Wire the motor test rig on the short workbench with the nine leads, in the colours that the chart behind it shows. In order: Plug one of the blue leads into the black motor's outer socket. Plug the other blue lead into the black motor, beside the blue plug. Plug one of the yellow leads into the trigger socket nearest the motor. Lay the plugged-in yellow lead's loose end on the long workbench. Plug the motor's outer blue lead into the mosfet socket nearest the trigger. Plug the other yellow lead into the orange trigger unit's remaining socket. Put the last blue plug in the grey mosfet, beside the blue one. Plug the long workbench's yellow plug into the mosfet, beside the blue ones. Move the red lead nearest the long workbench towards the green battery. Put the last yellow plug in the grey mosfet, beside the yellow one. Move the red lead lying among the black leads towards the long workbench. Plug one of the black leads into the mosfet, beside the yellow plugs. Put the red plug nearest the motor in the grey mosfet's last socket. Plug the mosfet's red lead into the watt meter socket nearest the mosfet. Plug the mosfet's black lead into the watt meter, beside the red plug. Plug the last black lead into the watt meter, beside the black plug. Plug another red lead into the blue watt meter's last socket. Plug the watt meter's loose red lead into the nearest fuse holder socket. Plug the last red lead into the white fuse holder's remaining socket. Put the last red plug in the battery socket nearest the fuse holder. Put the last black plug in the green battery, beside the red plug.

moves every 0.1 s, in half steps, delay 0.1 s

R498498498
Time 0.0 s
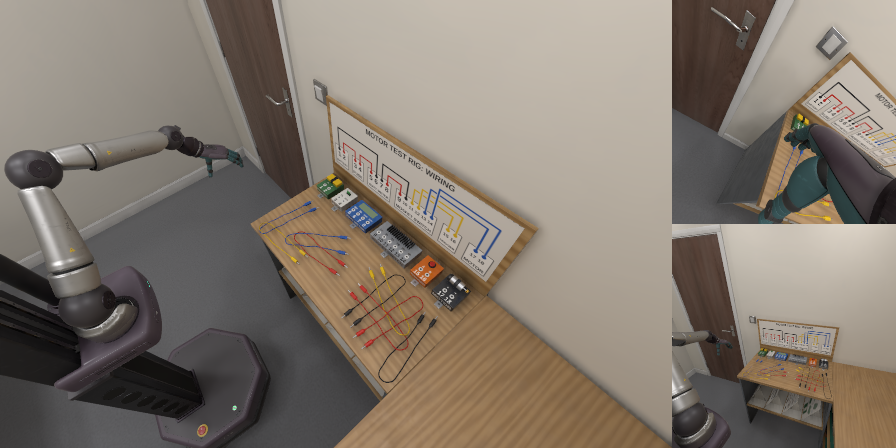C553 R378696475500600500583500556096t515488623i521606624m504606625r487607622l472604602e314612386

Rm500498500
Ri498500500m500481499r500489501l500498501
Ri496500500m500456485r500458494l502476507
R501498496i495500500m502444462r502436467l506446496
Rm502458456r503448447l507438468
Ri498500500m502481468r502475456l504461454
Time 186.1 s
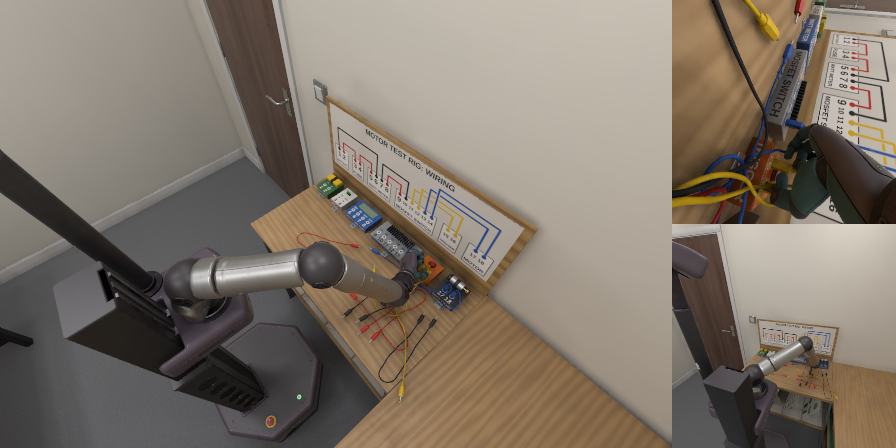C553 R563746388582551525471500596010t517529606i518565607m506543574r490540566l479539559e483644335

R476492489499504502500
R456484480499512504500t501498501
R434478469499526510500t501500501
R412476459497542518500t500502500
R399478454497556526500
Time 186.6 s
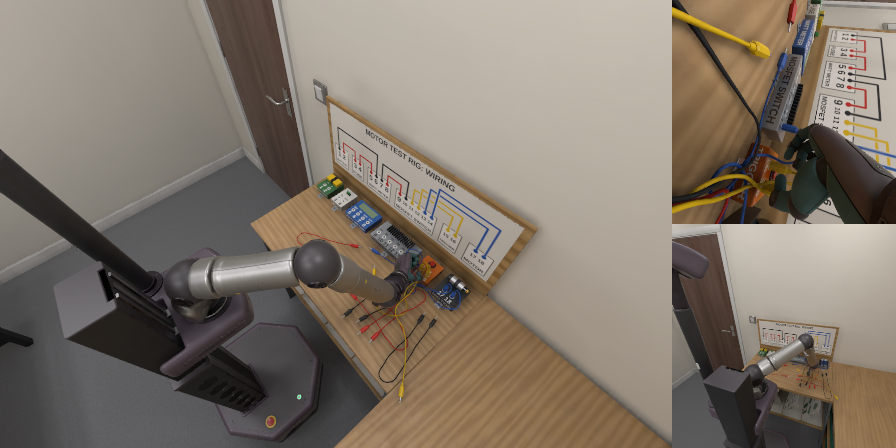C553 R555743383582555515482499598012t518527607i518565608m506543574r490540566l479539559e480635332

R389482451498566531500t500502499
R388484455501572534500
R391486460503576534500
R397488468507578533500
R403488475510578532500
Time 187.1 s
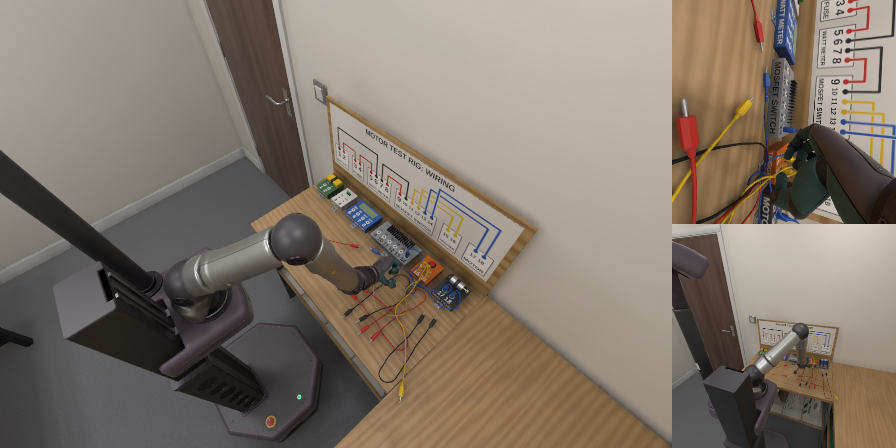C553 R533741374566572480530499595010t518529606i518565608m506544574r490540566l479539559e471618340

R411490486515578529500e456450577
R417492494517578528500
R425494502520578526500
R431496510523576523500
R441496519525576521500
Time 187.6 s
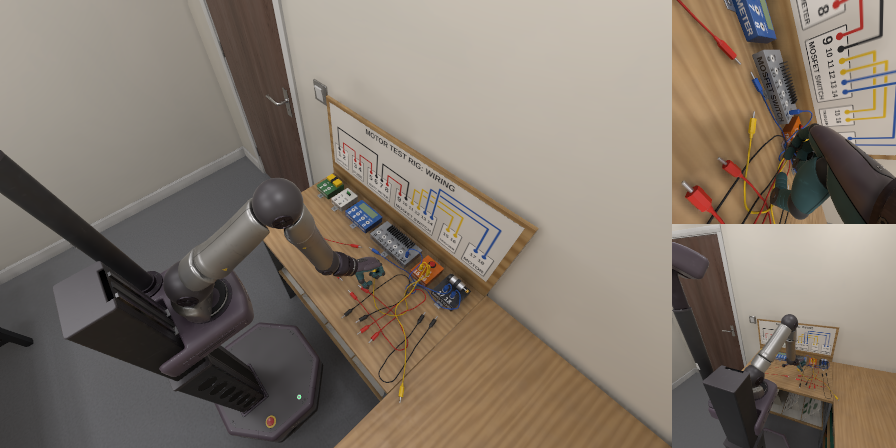C553 R515740371535586463574499567010t518529606i518565608m506544574r490540566l479539559e463609354

R447498527528576518500e467484559
R458500534529578514500e473492553
R467504539530578510500
R475506545531578508500
R482508549532576505500
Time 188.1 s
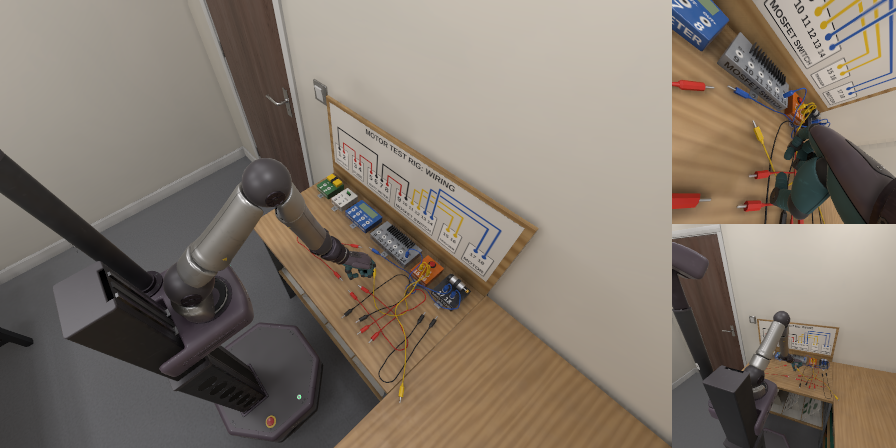C553 R506741378507595471598499519010t518529606i518565608m506544574r490540566l479539559e458607364

R493510556532576503500
R502512561534576499500
R513516566533576494500
R523516568531574492500
R531518569528570489500
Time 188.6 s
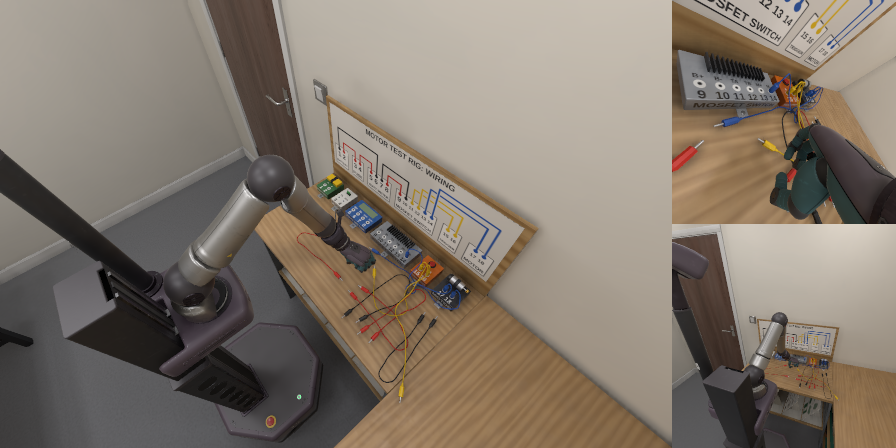C553 R506744391498600493594499467010t518529606i518565608m506544574r490540566l479539559e459612370

R537516568526564488500
R541516563522558487500
R542516557518552488500
R537514545513542489500
R528510533510530492500
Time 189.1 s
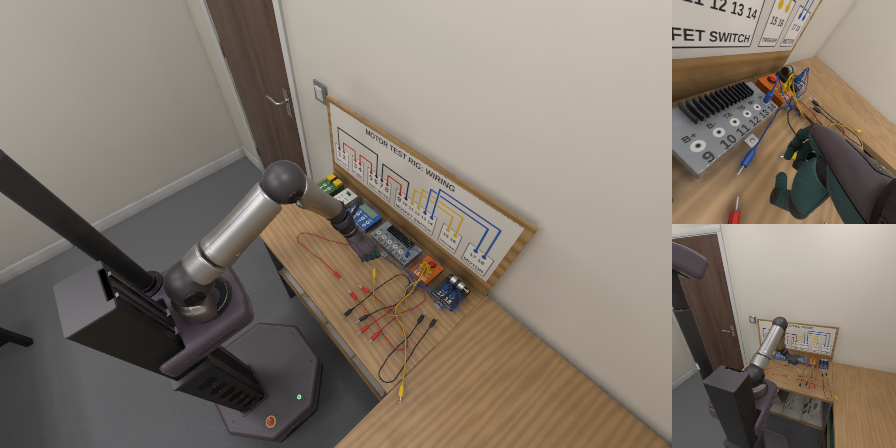C553 R515747405506600507574500433010t518529606i518565608m506544574r490540566l479539559e463622377

R519504520506518493500
R509500511
hold
R502500501
hold
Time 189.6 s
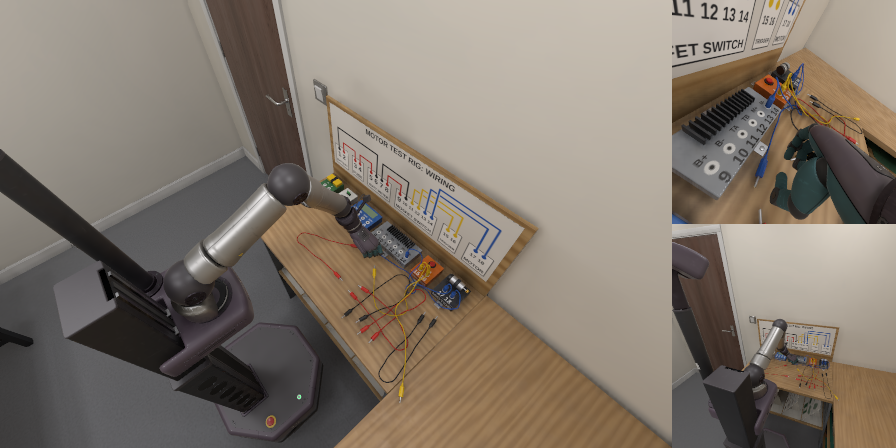C553 R517748408510599508568499427010t518529606i518565608m506544574r490540566l479539559e464625378

hold
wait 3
R508502508t500504500i501495500
R518506517
R531514531
R538518535t500502500i500495500
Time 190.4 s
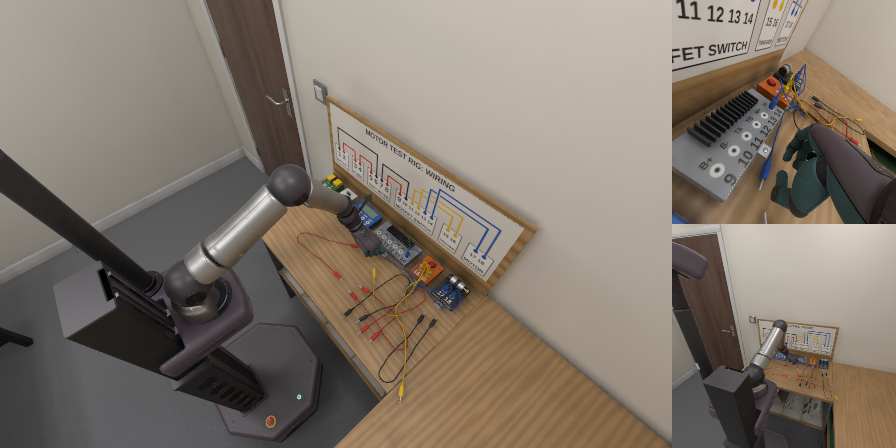C553 R520749410510599509569500427004t518533606i519561608m506544574r490540566l479539559e465628379

R535522532t500502500i500495500
R525524521t500498500i500495500
R511524511t500496500i501495500
R503526503i501495500
R500526500t500501500i500499500
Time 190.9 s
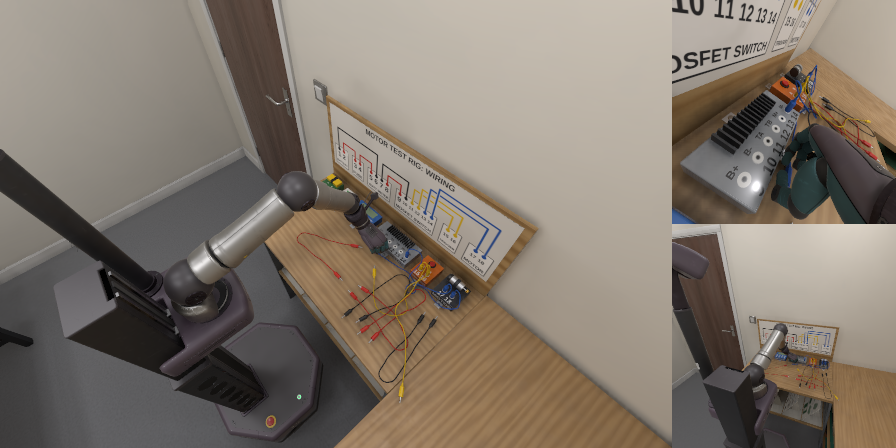C553 R525754415510599508569499427003t518531606i519554608m506544574r490540566l479539559e467635382

R499528498t500505499i500499498m500500499r500500499l500500499
R497526495t500505500i500498500m500500501r499500500l500500501
R494522492t500505500m500500501r499500500
R488512484t500504501m500500501r500500501l500500501
R480504476t500504500
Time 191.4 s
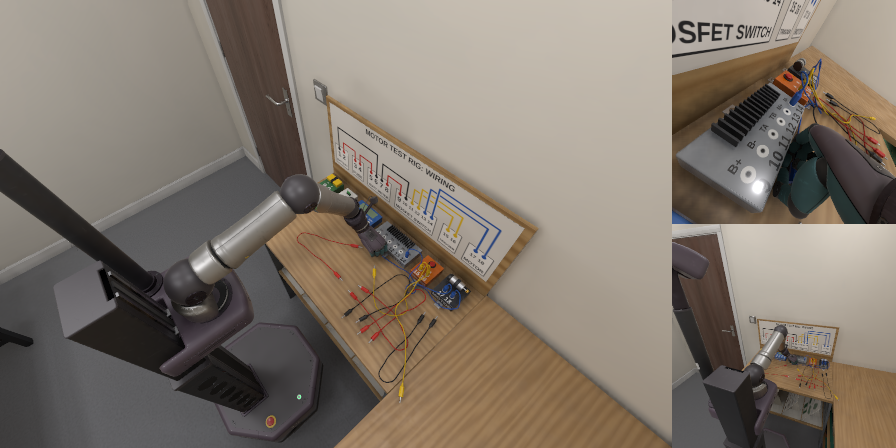C553 R524759414510599508569500427000t518537606i519551608m506543575r490540566l479539560e468639383

R474500468t500504500
R471498463t500505500
R472496467t500500499i500499499
R480488476t500502498i500497498m500500498r500500499l500500499
R489472487t500505496i501494496m500500497r500500497l501500497
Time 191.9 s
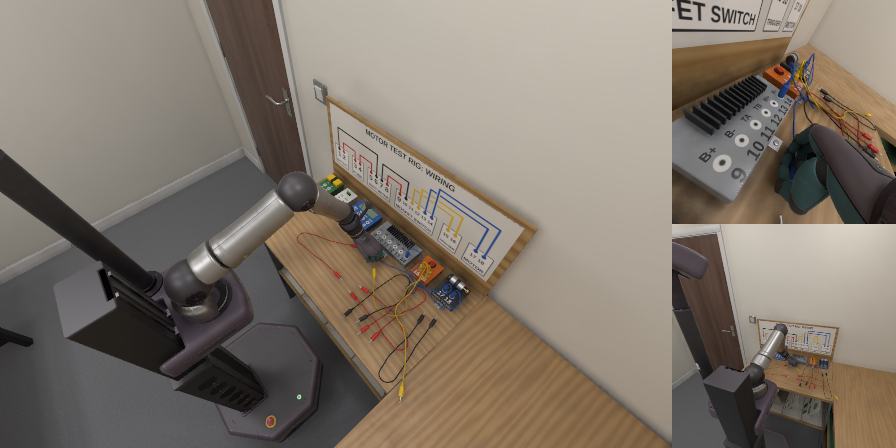C553 R519759408510599509569499427000t518539606i519551608m506543574r490540566l478539560e467634381

R495458495m500500497
R500452500t501506497i501494497m500500497r500500497l501501497
R500456500t501506497m500500497r500500497l501500497
R500468500i501495497m500500497r500500497l501500498
Rt501504498i501497498m500500497r500500497l500500498
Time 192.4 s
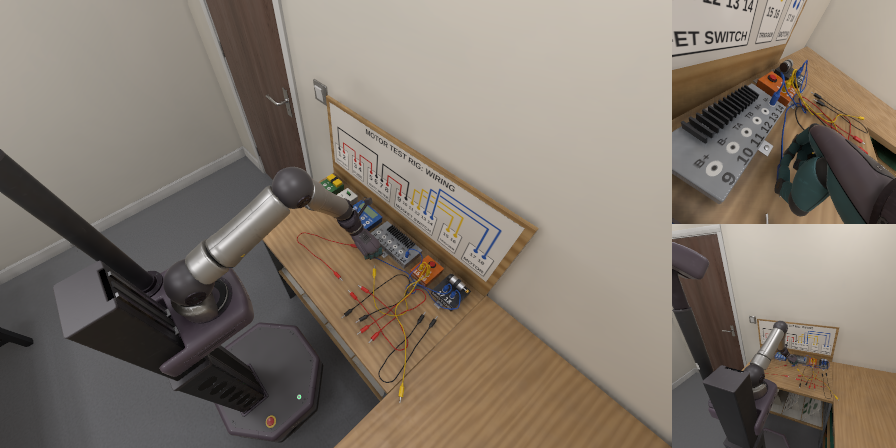C553 R519751408510599509569499427000t517540606i519550607m506544569r490540561l479539555e466628379

Rt500502499i500499499m500500497r500500497l500500498
R499496498t500501499m500500497r500501498l500501498
Ri500499499m500500499r500502499l500501499
Rr499502500l500501501
Rm500500501r499501501
Rm500500501l500500501
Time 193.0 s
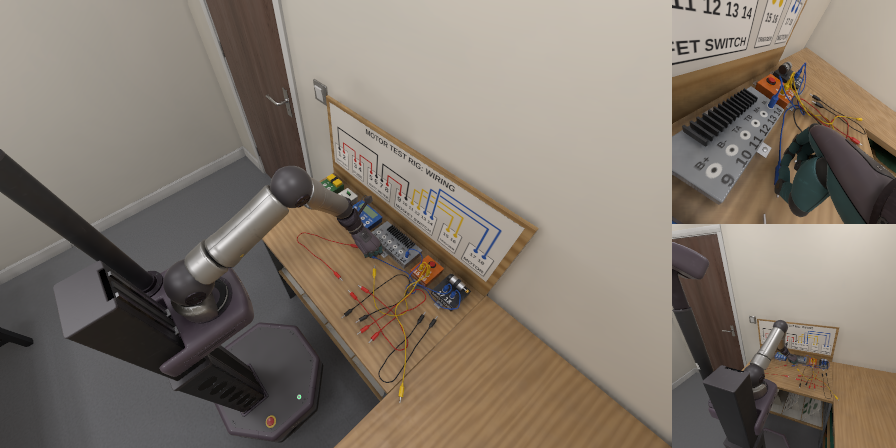C553 R519750408510599508569499427000t517539606i519551607m507544567r490541560l479541554e465627378

R499494498502496499500t500500499i500500499m500500502r500500501l501499501
R501484498502488499500t500496500i499506500m500500502r500500502l501499502
R502468494505472495500t500491502i498512501m500501504r500498504l501498503
R505450491508454494500t500490501i498513501m500501504r500498504l500498503
R506438487512438493500r500499503l500499503
R506434485515428492500m500500502r500500502
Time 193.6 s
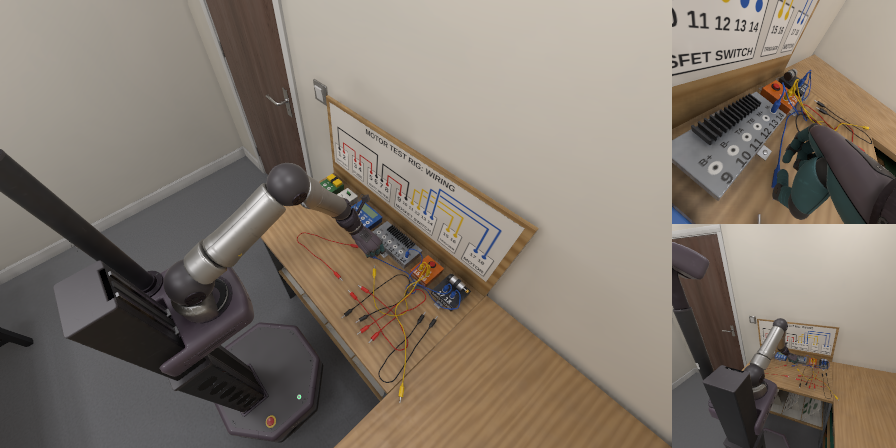C553 R520745408510599513580500439008t517530607i518563608m507544571r490539564l479538558e463619374

R507440483516422494500t501500500m500500502
R505450483516420496500r500501501l500501501
R505460481515420498500m500499501
R505468481517420498500
R508476479518420501500i500499500
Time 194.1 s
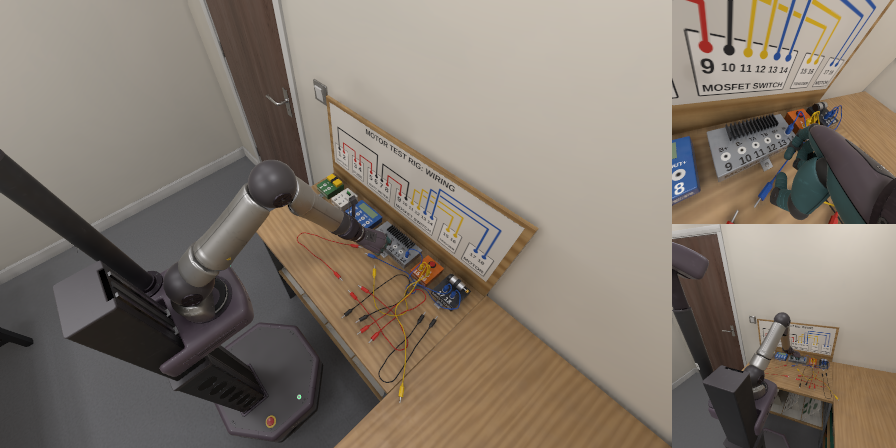C553 R521734405503596527599500489010t518529607i517565608m507544574r490540566l478539560e462609356

R510482480520420503500
R512488480520420503500
R514494481520420503500
R513500483517422505500
R515504483517424507500e532614382
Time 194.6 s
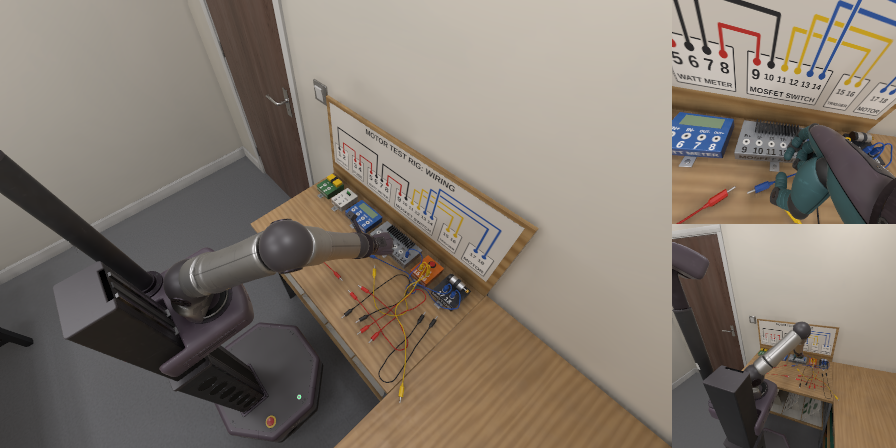C553 R521732403482592534590501543009t518529607i517565608m507543574r490540566l478539560e472622320

R512510487516428509500
R509514490514434508500
R506514493512446508500
R504512495509462507500
R501506498505476504500
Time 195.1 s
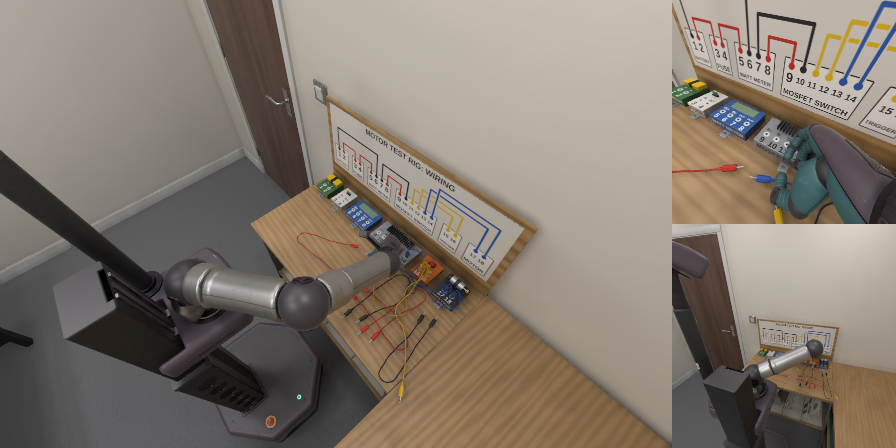C553 R523735400462588529561500579009t518529607i517565608m507543574r490540566l478539560e477641310

R498504499501486502500
hold
hold
hold
hold
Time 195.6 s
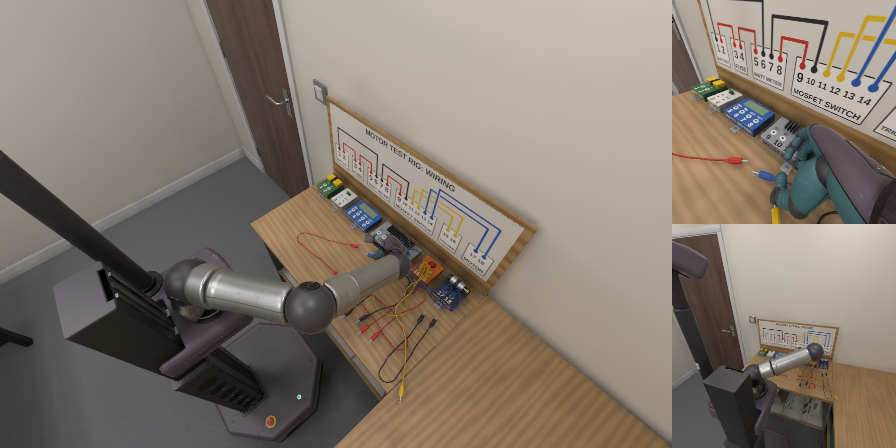C553 R523735400459587527555500584009t518529607i517565608m507543574r490540566l478539560e478643311

R495508503
R492522508500498500500
R486542515500496500500
R480560521500494500500
R474572526500492500500
R474578526500492500500
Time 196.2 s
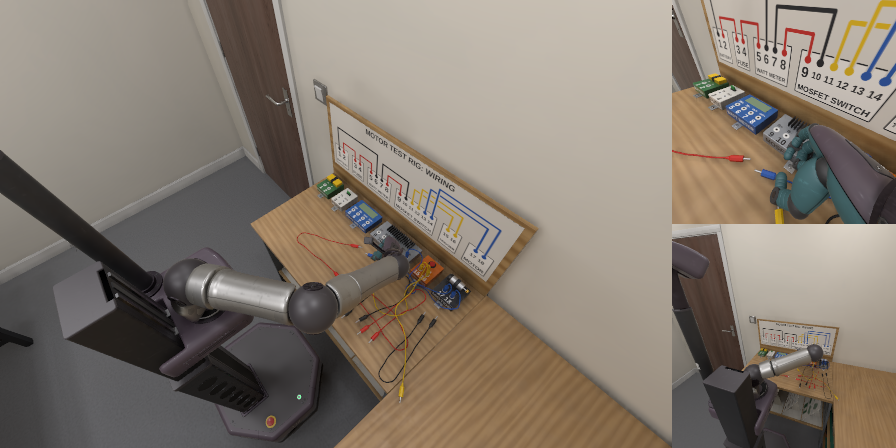C553 R521742402458587526553500585009t518529607i517565608m507543574r490540566l478539560e480649313

R477576523
R481570518501496498500
R487556511
R492544506501498498500
R496530501
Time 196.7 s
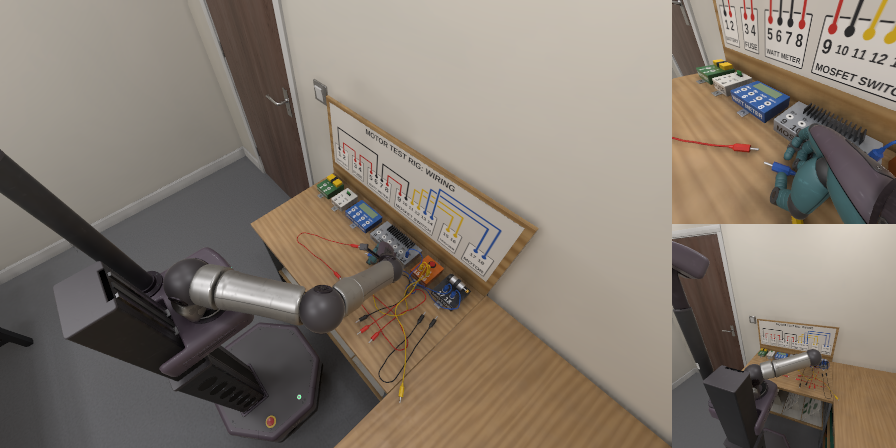C553 R517757406457587525549500587009t518529607i517565608m507543574r490540566l478539560e482659316

R498518501
hold
R498508501r500500501
hold
R498506499
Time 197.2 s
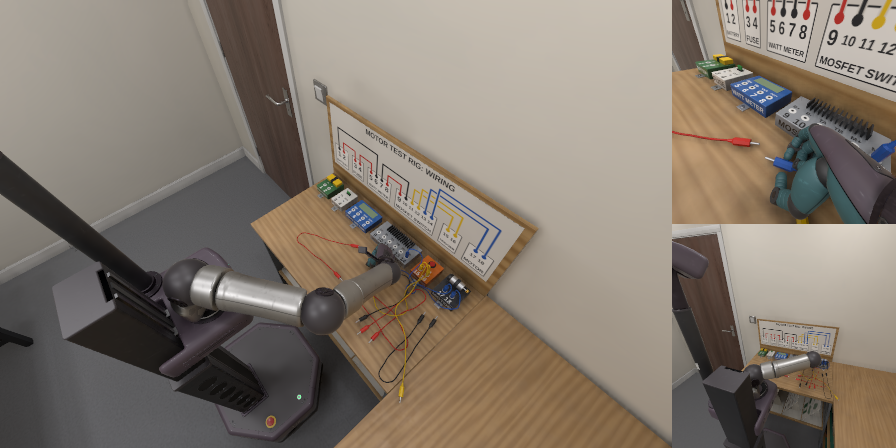C553 R517759406458588525549499587009t518530607i518564608m507543574r490540565l478539560e482661316

Ri500501499
hold
R498504501t500505500i501495500
Ri500496501
Ri500496501
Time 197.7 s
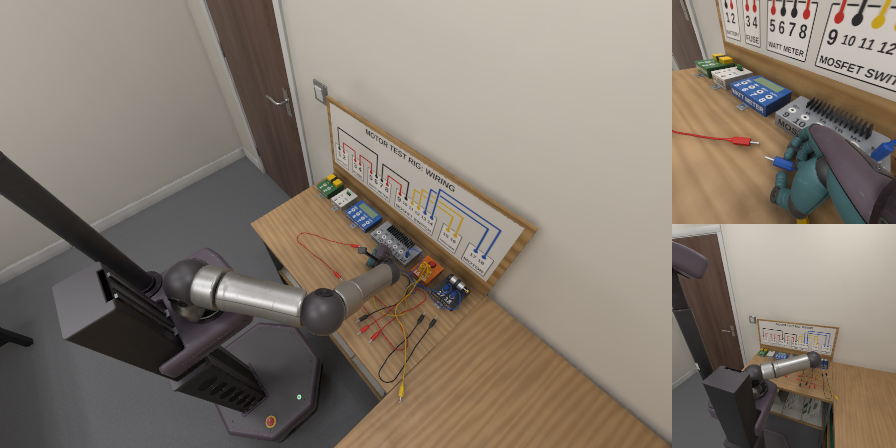C553 R517759406459588525549499587004t518533606i518561608m507543574r490539565l478539560e482661316

Rt499502500i500495500
Ri501494500
Rt499498499i500498499
Rt500502498i501497497m500500499r500501499l501500498
Rt501506497i501495496m500500497r500500497
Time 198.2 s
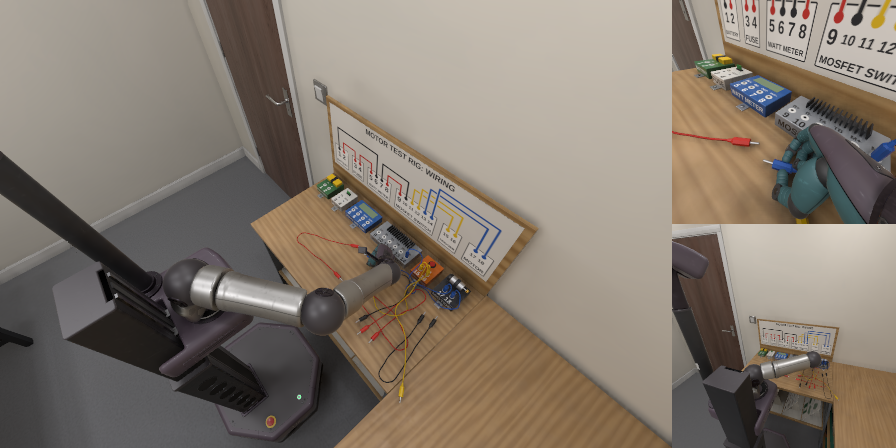C553 R517759406458587525549499587003t517533606i518558608m507543574r490539565l479539559e482661316

R498500501t501507497l501500497
R498490501t501507497i501493497m500500497r500500497
R496476501m500500497r500500497l501500498
R496462499t501506498i501494498m500500497l501500498
R498460499t500503499i500497499m500500497r500501497l500500498
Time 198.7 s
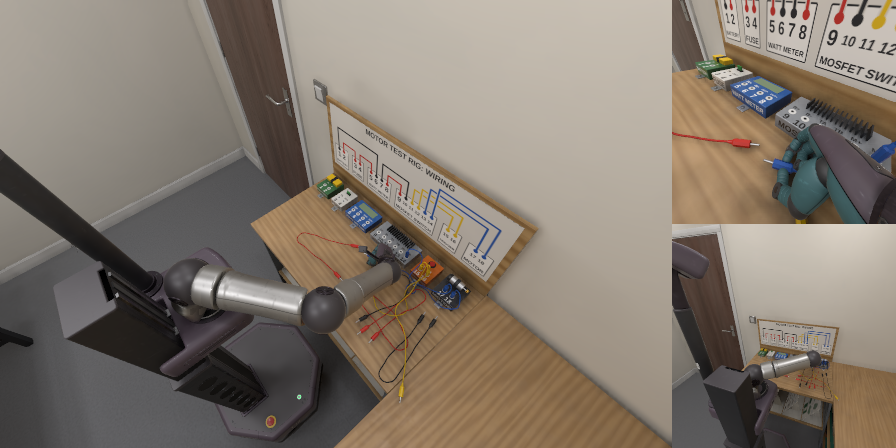C553 R517757406457587524549500587001t518534606i518557608m507543569r490539561l479539555e482659316

R498468499t500502499m500500497l500500498
Rm500500497l500501498
Rm500501498r500502499
hold
hold
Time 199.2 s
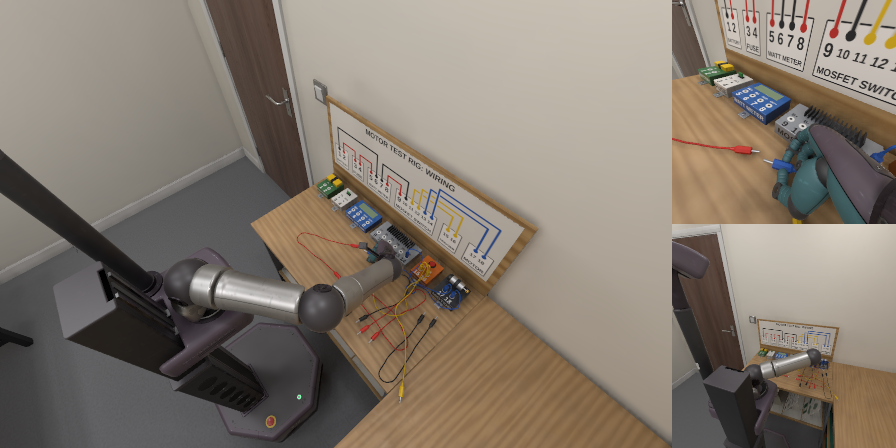C553 R517753406457587524549500587002t518534606i518558608m507544565r490541558l479540553e482656316

R495484495497498495500t501503499i501496498
R494468492492494485500t501504498i501495497m500500499r499501499l500501499
R492442485485488471500t501505498
R493424481479484457500t500506498i501494498m500501498r500501498l500501498
R497414481476480446500i501494498
R505416481473478441500t500507497i501493497r500501499
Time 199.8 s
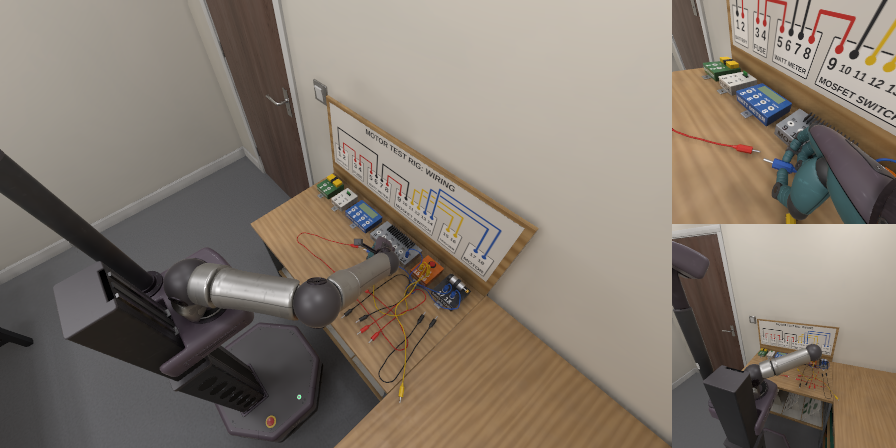C553 R517745404471595515544499590002t518534606i518558608m507545563r490542556l478542552e478640316

R514426485474478437500t501508496i502492495
R526438488476478435500t501509496i502491495
R533452493479476434500t501511495i502490494
R540464497479476434500t502512494i502489493
R548476501481476435500t501508496i501492496
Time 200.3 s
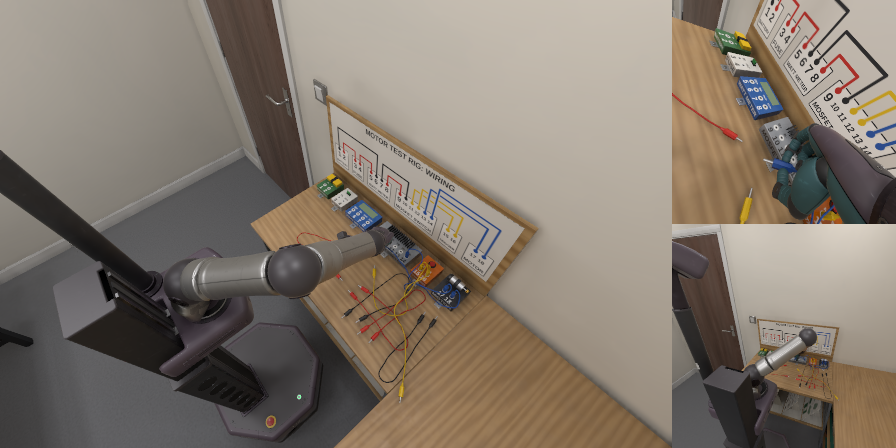C553 R523732400513599497529499596001t518535606i519557608m507545563r490543556l478542551e471620324

R553488504483478433500t501505498i501494498
R556498509487478432500i499494497
R556510513490478431500
R560520516492478431500t501507497i501492496
R559530518492478431500t500506497i501494496
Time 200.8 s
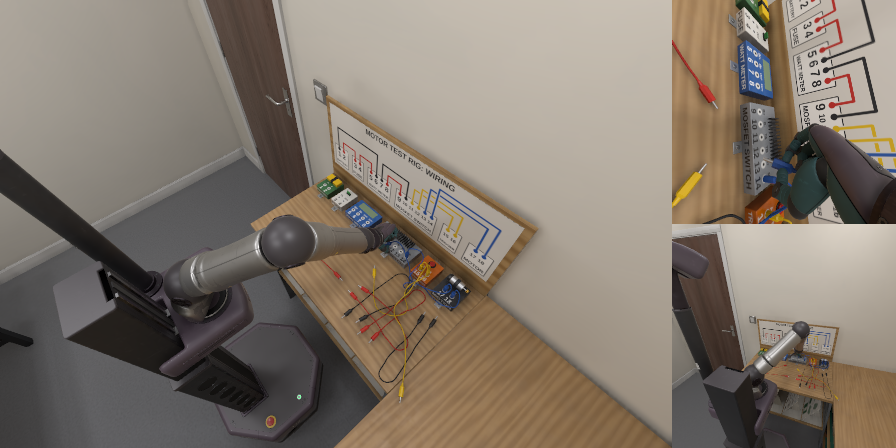C553 R536731402557582493513499599002t519534606i518557608m507545563r490543556l478542551e471618337

R554536521495478436500t500507497i501493496
R546538521497480443500t501509496i502491495
R535532516498486456500t501510495
R522524510498490468500t501508496
R512512508t500507497i501493496
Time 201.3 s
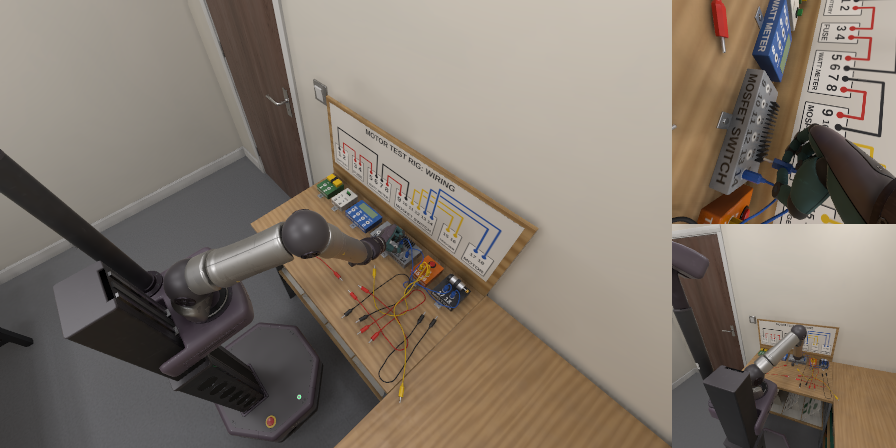C553 R547736406584554500500500600001t519535606i519557608m507545563r490543556l478542551e477630345

R503506503500498492500t500505498i500494497
R502500501
hold
hold
hold
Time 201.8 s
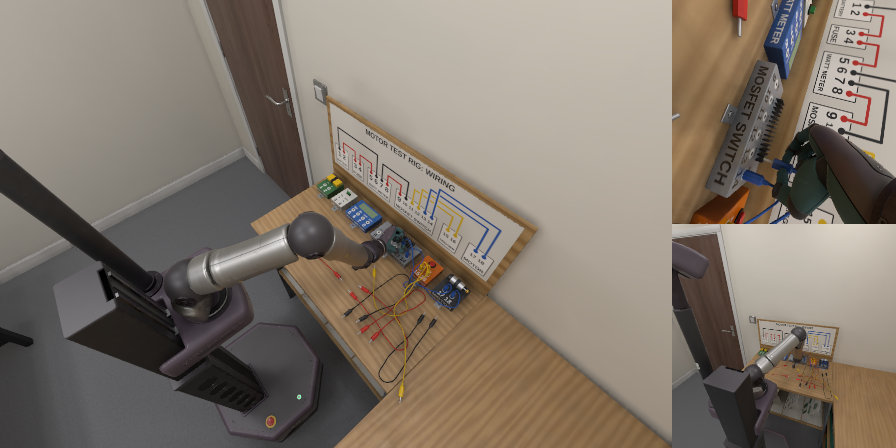C553 R548737407587549501498500600002t518534606i518557608m507545563r490543556l478542551e478632346

hold
R496504499501500496500
R494512500502500492500
R492520500501500490500e510526503
R493522502501500490500
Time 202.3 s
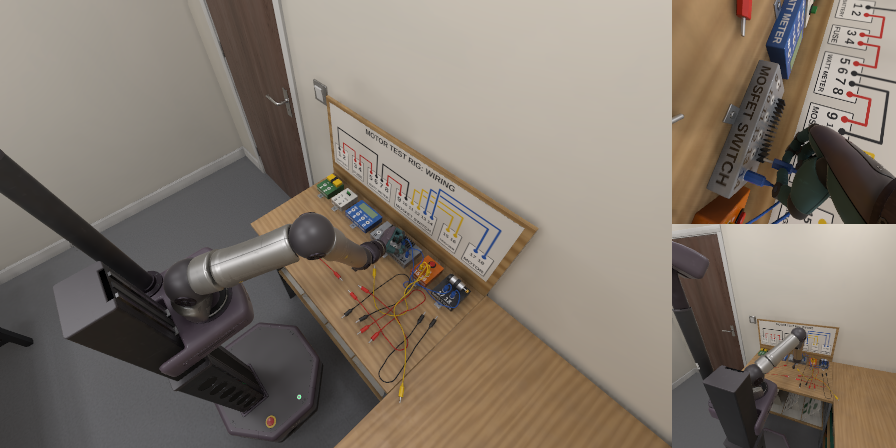C553 R548739407589546502498500600002t518534606i518557608m507545563r490543556l478542551e479634347

R496520501
R496520499
R498518499
R498518499
R498514499
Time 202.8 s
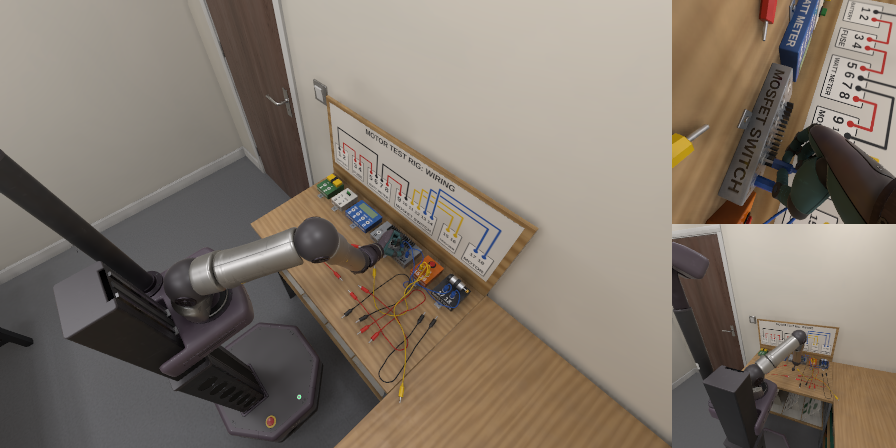C553 R548743407590544502498500600002t518534606i518557608m507545563r490543556l478542551e480638347

R498510499
R499508498t502507497i502493496
Rt502508497i501492496
Rt503509496i502491495
Rt503510495i502490494
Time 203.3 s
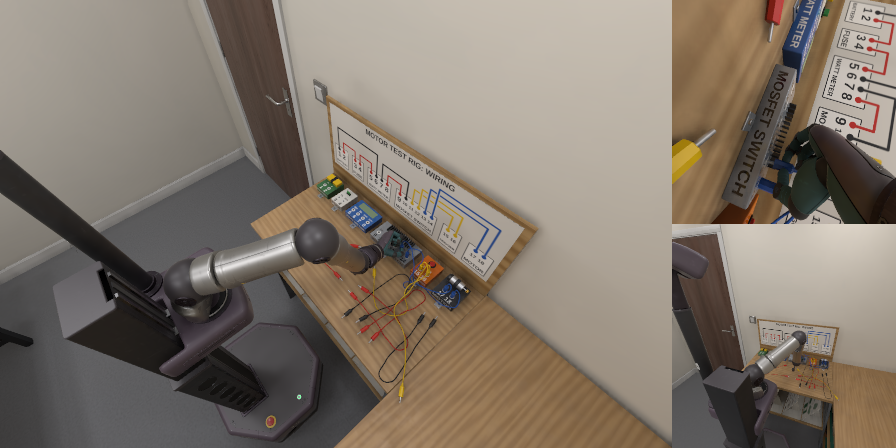C553 R548744407590544502498499600002t517535606i518557608m507545563r490543556l478542551e481639348

Rt503512495i502489494
Rt503512494i502488493
Ri502489494
hold
hold
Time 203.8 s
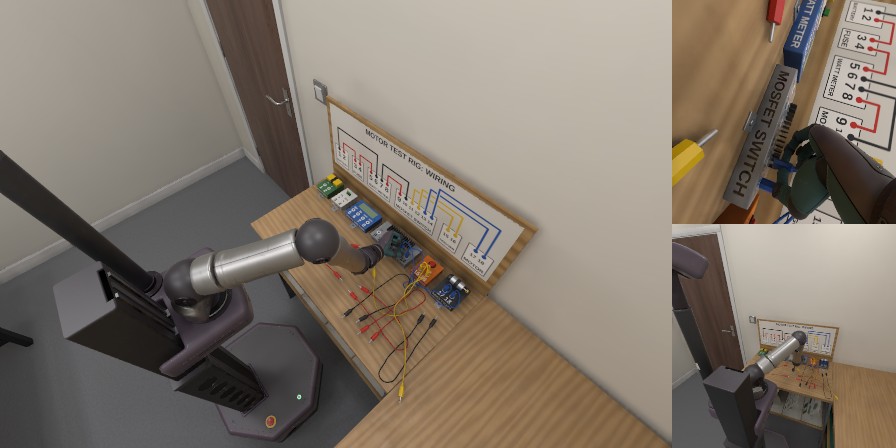C553 R548744407590544502498500600001t518535606i518557607m507545563r490543556l478542551e481639348

hold
hold
hold
R497504497t503518490i504484489
R497508497t504521487i505481486
R497512495t504522487i505480487
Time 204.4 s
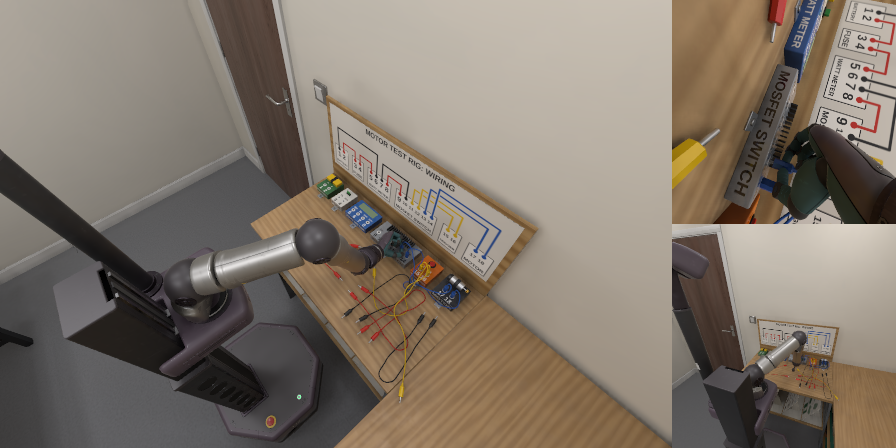C553 R548745407590544502498500600001t518535606i519557607m507545563r490543556l478542551e481639348

R495516495
R494522492i505480486
R494526492
R494528490
R493530488
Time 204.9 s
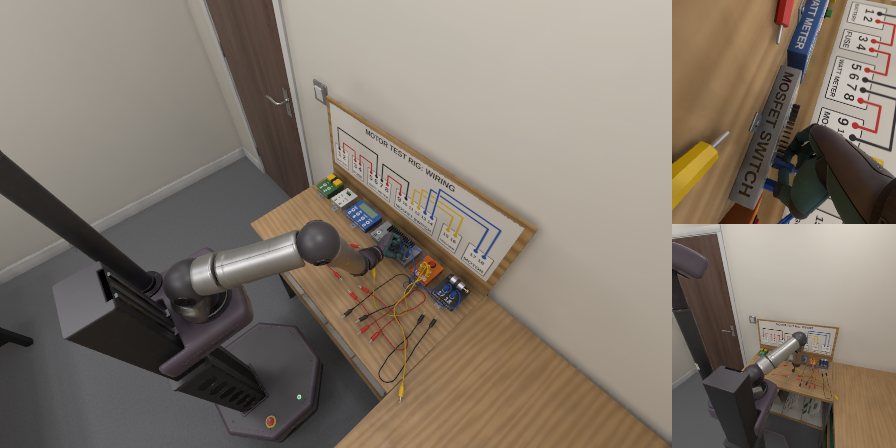C553 R548747406590543502498499600001t517536606i518557608m507545563r490543556l478542551e481642348

R491524487
Rt503521487
hold
hold
R492520490
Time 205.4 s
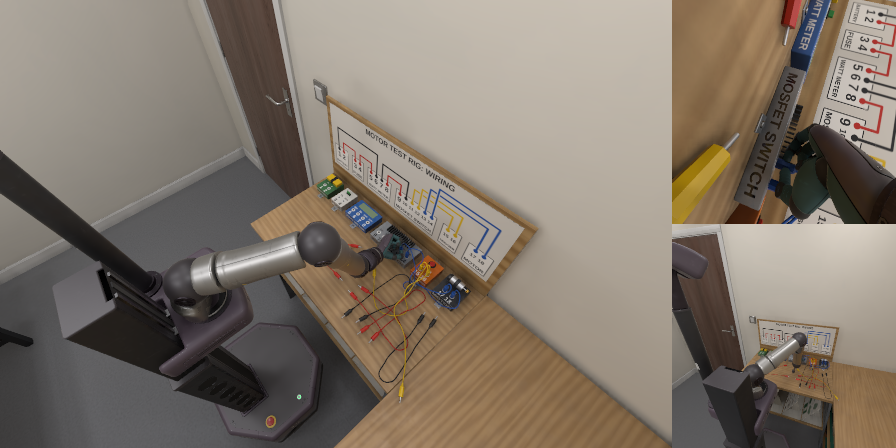C553 R548747406590543502498498600000t515537605i518558608m507545563r490543556l478542551e482642347

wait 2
R495508495
R499498498
R500494500
R500494500
R500494500
Rt504519488i505480486
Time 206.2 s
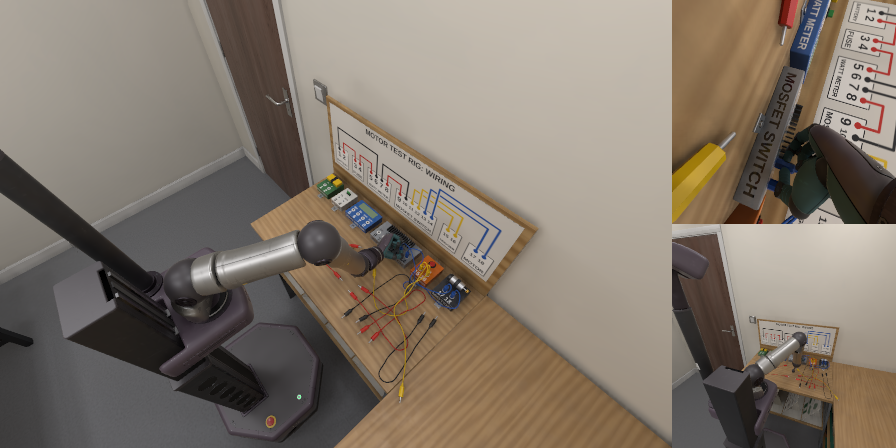C553 R548747406590544502498499600000t516536605i518558608m507545563r490543556l478542551e481641348

Rt503515492i504483490m500500499r500501499l500501499
Rt502511494i503488493m500500498
Ri503487493m500500499
Rt501514492i502485491
Rt501515492i500483489m500500501
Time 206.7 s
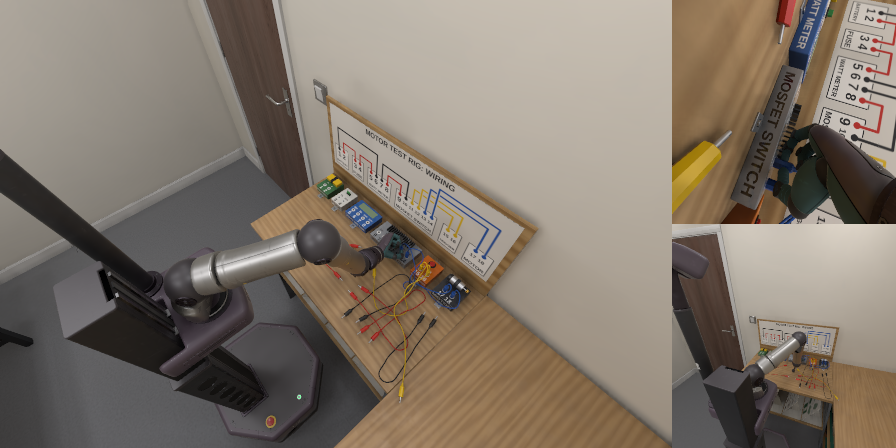C553 R548747406590544502498500600001t517536605i518557608m507545561r490544555l478543550e481641348

Rt501507497i502492496
Rt501500500i502500500m500500499
Rt501497500i502503500m500500499
Rt501495501i502505500
Rt500492501i500509499m500499504r500498502l501498503
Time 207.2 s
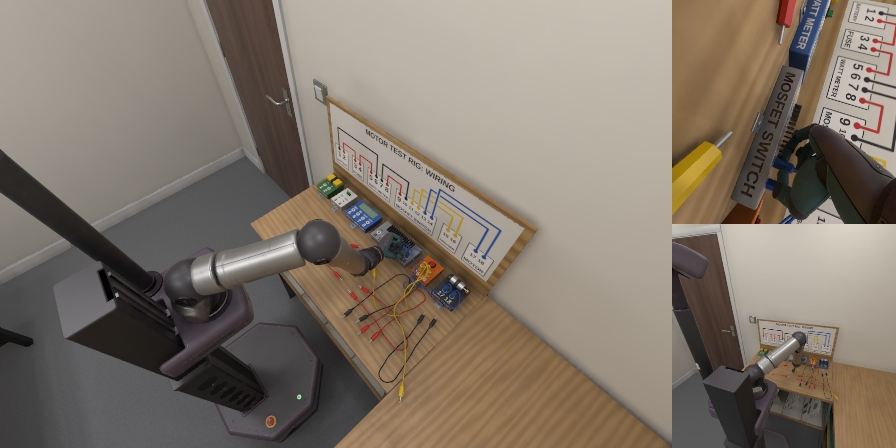C553 R548746406590544502498500600005t518533606i521561609m507545561r490544555l478543550e481641348

Ri498508499m500500507r500499503l501497504
Rt500497500i498504499m500498509r500499505l500498504
Ri498500500m500498508r500497505l500499505
R492496498i498499500m499500505r500498506
R486494498m499500504
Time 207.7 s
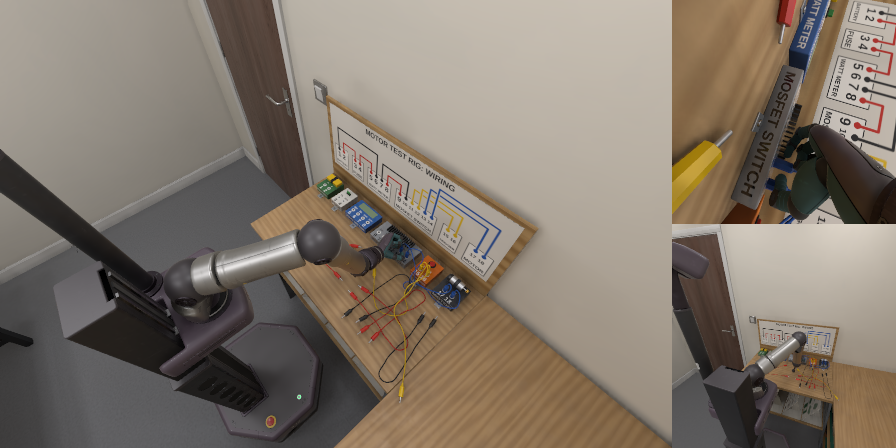C553 R548746406590544502498500600013t518527606i518567608m507543572r490540562l478540556e481641348

R474486491500494500500r500501503l501500502
R464482480500484500500r500500502
R458476457500466500500r500500502e497476429
R459474431502448501500l500500501e495476399
R462476405499436504500e489470410
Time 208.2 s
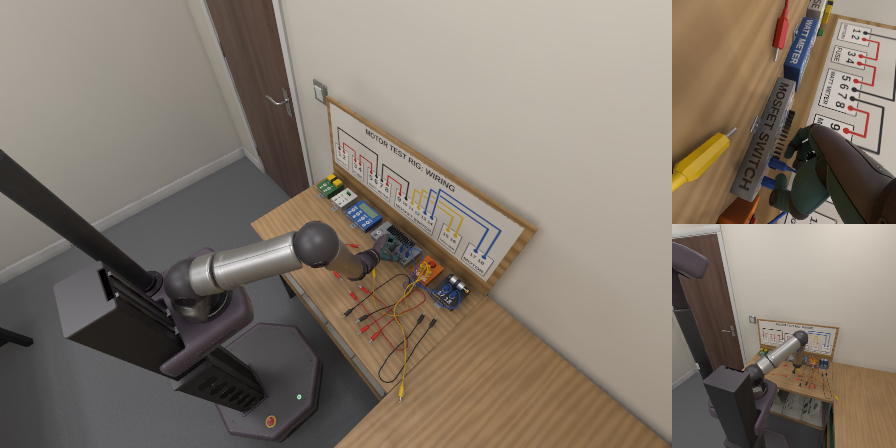C553 R542743402589543515484499599012t518527606i518567608m506543574r490540566l479540559e480636340

R461480384495428509500e486468438
R464484374488424522500e485466471
R466488368480426534500
R472492362469428543500
R475494358461430545500
